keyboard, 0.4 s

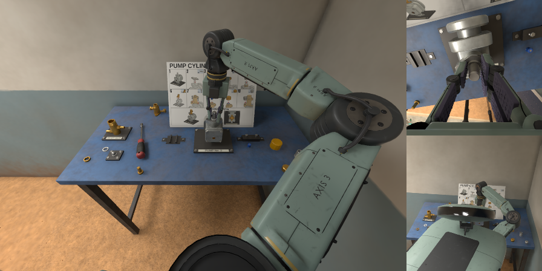R 44 350 488, 0 100 0, 98 0 -22, 22. Base. Camera 494, 0 69 73, 100 0 0

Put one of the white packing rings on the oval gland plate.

> a1 z12
